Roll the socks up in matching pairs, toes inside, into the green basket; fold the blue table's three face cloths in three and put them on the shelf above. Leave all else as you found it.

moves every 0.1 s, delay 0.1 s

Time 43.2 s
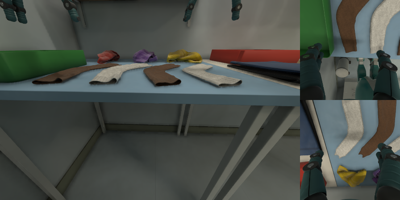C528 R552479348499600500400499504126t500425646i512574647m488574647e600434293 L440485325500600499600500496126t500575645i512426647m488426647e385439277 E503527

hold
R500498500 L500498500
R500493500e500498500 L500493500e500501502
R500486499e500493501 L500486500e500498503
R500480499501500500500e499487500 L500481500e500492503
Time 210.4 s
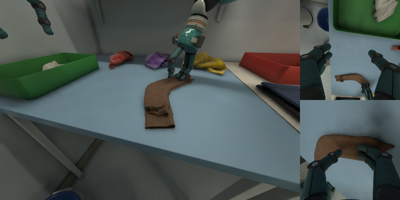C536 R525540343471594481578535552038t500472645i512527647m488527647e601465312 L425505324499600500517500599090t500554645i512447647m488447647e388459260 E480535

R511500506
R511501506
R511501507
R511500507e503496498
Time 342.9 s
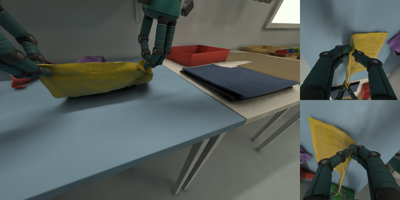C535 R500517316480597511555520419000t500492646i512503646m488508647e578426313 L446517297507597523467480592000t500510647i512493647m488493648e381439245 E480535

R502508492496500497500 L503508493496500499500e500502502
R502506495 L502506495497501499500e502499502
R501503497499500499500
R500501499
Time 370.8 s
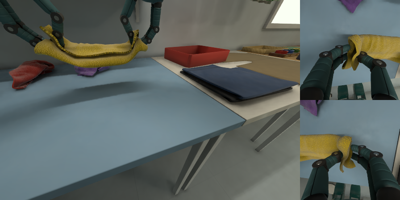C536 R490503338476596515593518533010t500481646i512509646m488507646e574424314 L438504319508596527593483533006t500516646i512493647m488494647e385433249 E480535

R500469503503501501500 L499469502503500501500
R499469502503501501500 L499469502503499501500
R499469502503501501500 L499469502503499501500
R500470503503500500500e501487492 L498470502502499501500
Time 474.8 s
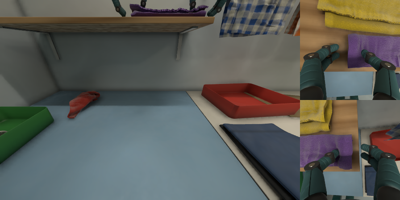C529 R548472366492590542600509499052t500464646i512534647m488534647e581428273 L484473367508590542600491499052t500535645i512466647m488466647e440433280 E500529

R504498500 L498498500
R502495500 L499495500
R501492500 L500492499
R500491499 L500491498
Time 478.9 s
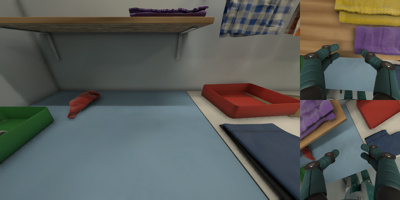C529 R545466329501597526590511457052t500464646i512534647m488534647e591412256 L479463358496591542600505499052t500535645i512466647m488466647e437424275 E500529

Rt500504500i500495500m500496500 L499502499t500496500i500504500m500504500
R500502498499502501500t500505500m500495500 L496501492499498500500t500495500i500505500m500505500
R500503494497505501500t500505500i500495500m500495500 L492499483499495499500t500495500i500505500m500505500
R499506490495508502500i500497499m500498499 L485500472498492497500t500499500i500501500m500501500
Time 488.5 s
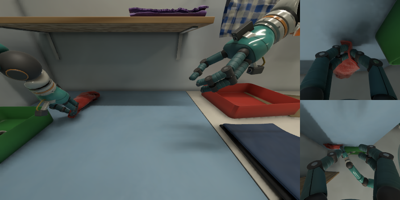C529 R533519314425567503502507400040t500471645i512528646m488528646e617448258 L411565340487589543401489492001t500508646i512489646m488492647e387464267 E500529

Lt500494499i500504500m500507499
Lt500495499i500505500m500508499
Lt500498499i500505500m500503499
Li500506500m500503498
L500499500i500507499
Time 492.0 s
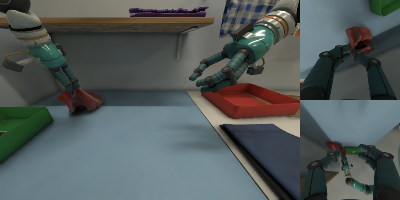C529 R533520314425567503502507400040t500471645i512528646m488528646e617448258 L430533333496594533416479550000t500508647i512494647m488494648e388445263 E500529

L519479491499514504500
L518479491499513504500
L518479492500513503500
L518479492500513503500
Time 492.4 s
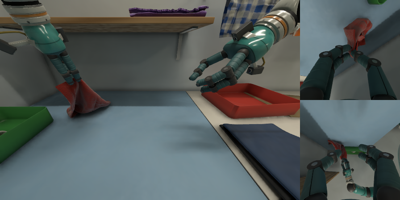C529 R533519314425567503502507400040t500471645i512528646m488528646e617448258 L439522328497594534431474568000t500508646i512493647m488494648e389438262 E500529

L519478493500512503500
L519479493500512503500
L519479493500511503500
L519479493501511503500
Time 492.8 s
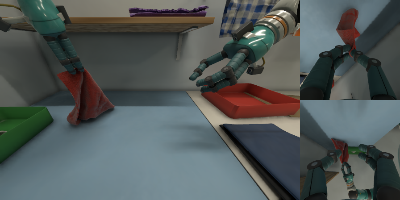C529 R533519314425567503502507400040t500471645i512528646m488528646e617448258 L447513325499594534446471579000t500508646i512493647m488494648e392434261 E500529

L518479493501511502500e507487498
L518479493501511502500
L519478493501510502500
L519479494501510502500
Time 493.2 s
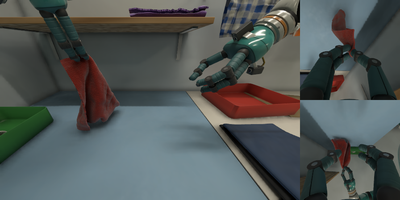C529 R533519314425567503502507400040t500471645i512528646m488528646e617448258 L455504322501593536460468586000t500508646i512493647m488494648e394429261 E500529

L518478494501510502500
L518478494501510502500
L518477495502511502500
L517478495502510502500
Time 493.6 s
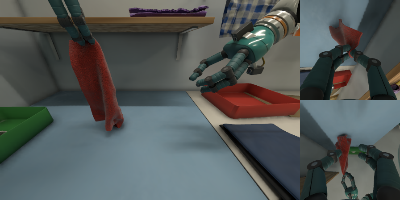C529 R533520314425567503502507400040t500471645i512528646m488528646e617448258 L463494320504593537476465590000t500508646i512493647m488494648e397425260 E500529

L517477495501510502500
L517477496501510501500
L517477496502510501500
L516478496502510501500e508490498
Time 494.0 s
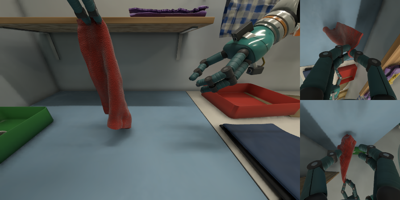C529 R533520314425567503502507400040t500471645i512528646m488528646e617448258 L469485318508592538488463592000t500508646i512493647m488494648e399422260 E500529

L515478497502510501500
L513480497501508501500
L510485497501506501500
L507490499501504500500
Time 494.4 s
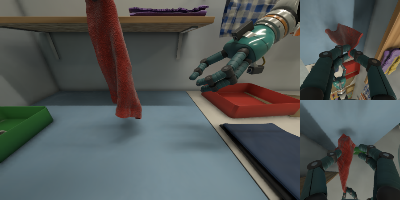C529 R533519314425567503502507400040t500471645i512528646m488528646e617448258 L476475316511591539502460592000t500508646i512493647m488495648e403418259 E500529

L504495500501502500500
L501498500500501500500
hold
hold
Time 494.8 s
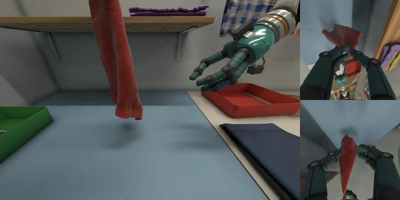C529 R533519314425567503502507400040t500471645i512528646m488528646e617448258 L477474316512591539504460591000t500508646i512493647m488495648e403418259 E500529

hold
hold
hold
hold
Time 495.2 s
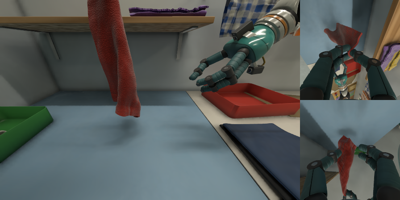C529 R533519314425567503502507400040t500471645i512528646m488528646e617448258 L477474316512591539504460591000t500508646i512493647m488495648e403418259 E500529

hold
hold
hold
hold
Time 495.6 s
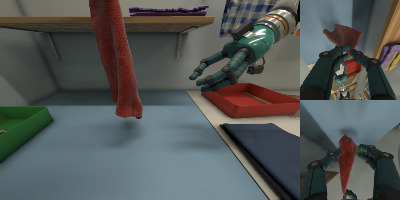C529 R533519314425567503502507400040t500471645i512528646m488528646e617448258 L477474316512591539504460591000t500508646i512493647m488495648e403418259 E500529

hold
hold
hold
hold
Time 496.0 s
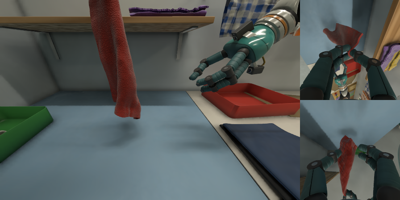C529 R533519314425567503502507400040t500471645i512528646m488528646e617448258 L477474316512591539504460591000t500508646i512493647m488495648e403418259 E500529

hold
hold
hold
hold
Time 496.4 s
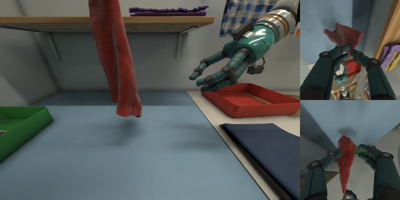C529 R533519314425567503502507400040t500471645i512528646m488528646e617448258 L477474316512591539504460591000t500508646i512493647m488495648e403418259 E500529

hold
hold
hold
hold
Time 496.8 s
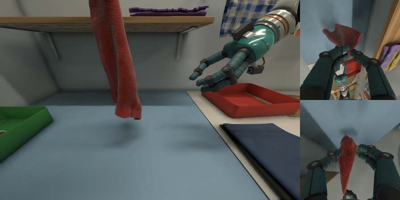C529 R533519314425567503502507400040t500471645i512528646m488528646e617448258 L477474316512591539504460591000t500508646i512493647m488495648e403418259 E500529

hold
hold
hold
hold
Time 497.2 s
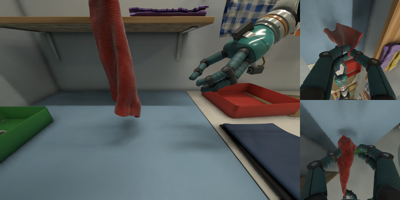C529 R533519314425567503502507400040t500471645i512528646m488528646e617448258 L477474316512591539504460591000t500508646i512493647m488495648e403418259 E500529

hold
hold
hold
hold
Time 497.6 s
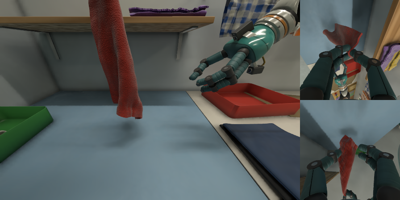C529 R533519314425567503502507400040t500471645i512528646m488528646e617448258 L477474316512591539504460591000t500508646i512493647m488495648e403418259 E500529

hold
hold
hold
hold
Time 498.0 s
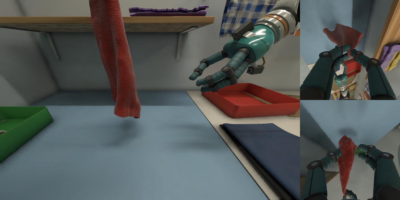C529 R533519314425567503502507400040t500471645i512528646m488528646e617448258 L477474316512591539504460591000t500508646i512493647m488495648e403418259 E500529

hold
hold
hold
hold
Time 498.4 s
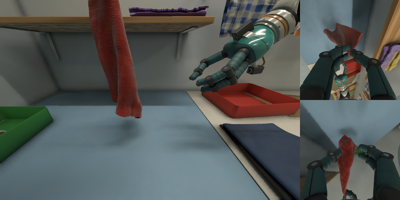C529 R533519314425567503502507400040t500471645i512528646m488528646e617448258 L477474316512591539504460591000t500508646i512493647m488495648e403418259 E500529

hold
hold
hold
hold
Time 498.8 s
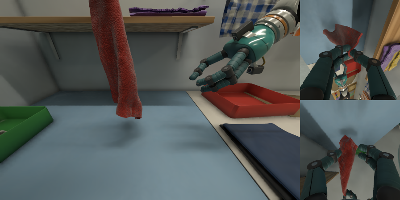C529 R533519314425567503502507400040t500471645i512528646m488528646e617448258 L477474316512591539504460591000t500508646i512493647m488495648e403418259 E500529

hold
hold
hold
hold
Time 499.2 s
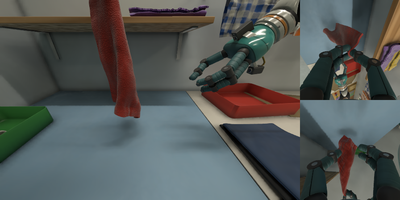C529 R533519314425567503502507400040t500471645i512528646m488528646e617448258 L477474316512591539504460591000t500508646i512493647m488495648e403418259 E500529

hold
hold
hold
hold
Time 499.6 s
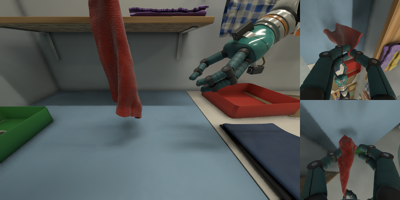C529 R533519314425567503502507400040t500471645i512528646m488528646e617448258 L477474316512591539504460591000t500508646i512493647m488495648e403418259 E500529

hold
hold
hold
hold
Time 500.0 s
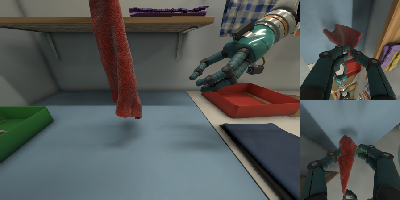C529 R533519314425567503502507400040t500471645i512528646m488528646e617448258 L477474316512591539504460591000t500508646i512493647m488495648e403418259 E500529

hold
hold
hold
hold
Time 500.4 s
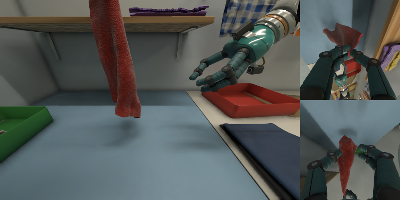C529 R533519314425567503502507400040t500471645i512528646m488528646e617448258 L477474316512591539504460591000t500508646i512493647m488495648e403418259 E500529

hold
L500500500500503502500
L500499500500506503500
L501498500499509505500
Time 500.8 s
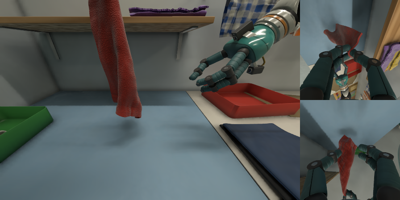C529 R533519314425567503502507400040t500471645i512528646m488528646e617448258 L477474316512591539508460591000t500508646i512493647m488495648e403418260 E500529

L500498500499512507500
L500498501499514507500
L500499500499514507500
L500499500500513507500
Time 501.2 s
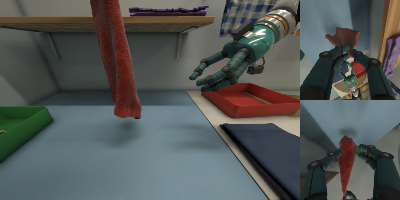C529 R533519314425567503502507400040t500471645i512528646m488528646e617448258 L477473316510593535531463588000t500507646i512493647m488495648e405418261 E500529

L500498500500513508500
L501498500500514508500
L501498500500514507500
L500498501500514507500
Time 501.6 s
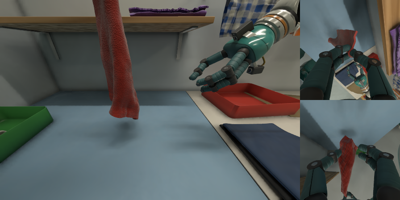C529 R533519314425567503502507400040t500471645i512528646m488528646e617448258 L477472316506594534552468579000t500507646i512493647m488495648e407418262 E500529

L500498501500514507500e505497500
L500498500501514507500
L500497500501514507500
L500500500500514507500
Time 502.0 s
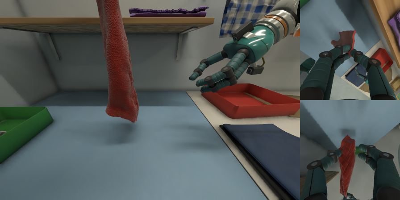C529 R533520314425567503502507400040t500471645i512528646m488528646e617448258 L477472316504594533568473568000t500507646i512493647m488495648e408418262 E500529

L500499500501514507500
L500498500502514507500
L501498500502514507500
L501499499501514506500
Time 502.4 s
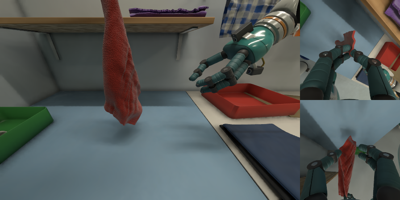C529 R533520314425567503502507400040t500471645i512528646m488528646e617448258 L477471317501594535585481549000t500507646i512493647m488495648e409418263 E500529

L500499500501514506500
L499499500501514506500
L500499500501514506500
L500499500502514506500
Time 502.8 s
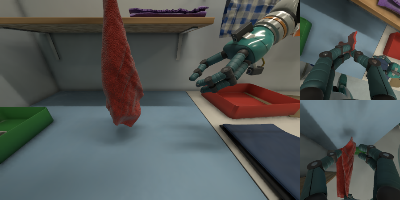C529 R533520314425567503502507400040t500471645i512528646m488528646e617448258 L477471317500593536595489529000t500507646i512493647m488495648e409419264 E500529

L500499500502514506500
L500499500501514506500
L500499500501514506500
L500499500502514506500
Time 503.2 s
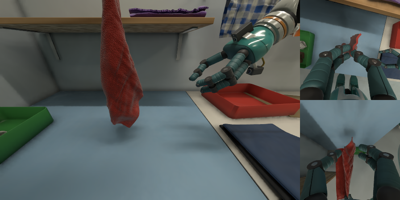C529 R533520314425567503502507400040t500471645i512528646m488528646e617448258 L477471317500593538599496510000t500507646i512493647m488495648e409419264 E500529

L500499499502514506500e498497497
L500499499502514505500
L500499500501512504500
L499499500501509503500
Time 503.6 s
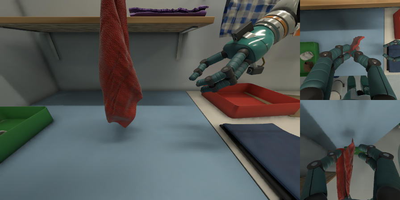C529 R533519314425567503502507400040t500471645i512528646m488528646e617448258 L477470316500592540599504489000t500507646i512493647m488495648e408418263 E500529

L499500500501506502500
L500500500
hold
hold
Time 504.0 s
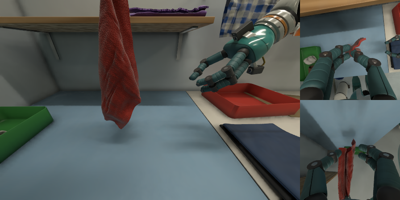C529 R533519314425567503502507400040t500471645i512528646m488528646e617448258 L477470316501591541598507482000t500507646i512493647m488495648e407419263 E500529

hold
hold
hold
hold
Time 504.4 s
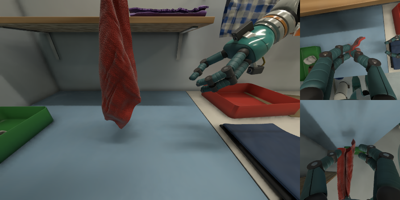C529 R533519314425567503502507400040t500471645i512528646m488528646e617448258 L477470317501591541598507482000t500507646i512493647m488495648e407419263 E500529

hold
hold
hold
hold
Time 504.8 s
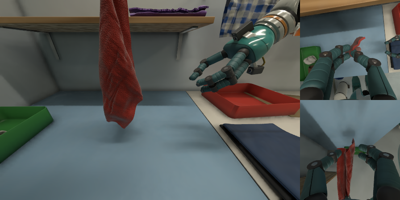C529 R533519314425567503502507400040t500471645i512528646m488528646e617448258 L477470317501591541598507482000t500507646i512493647m488495648e407419263 E500529

hold
hold
hold
hold
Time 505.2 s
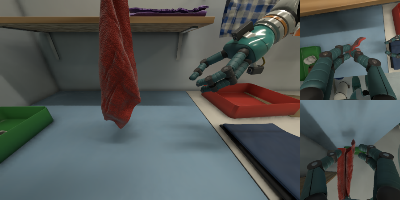C529 R533519314425567503502507400040t500471645i512528646m488528646e617448258 L477470317501591541598507482000t500507646i512493647m488495648e408419263 E500529

hold
hold
hold
hold
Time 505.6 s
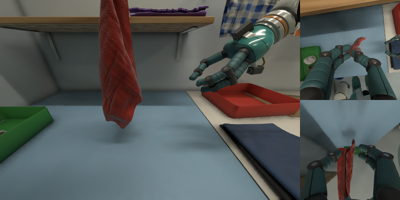C529 R533519314425567503502507400040t500471645i512528646m488528646e617448258 L477470317501591541598507482000t500507646i512493647m488495648e408419263 E500529

hold
hold
hold
hold
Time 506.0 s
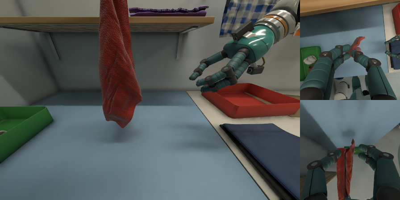C529 R533519314425567503502507400040t500471645i512528646m488528646e617448258 L477470317501591541598507482000t500507646i512493647m488495648e407419263 E500529

hold
hold
hold
hold
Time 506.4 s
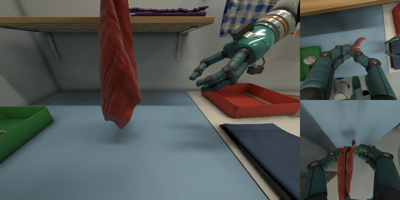C529 R533519314425567503502507400040t500471645i512528646m488528646e617448258 L477470317501591541598507482000t500507646i512493647m488495648e407419263 E500529

hold
hold
hold
hold
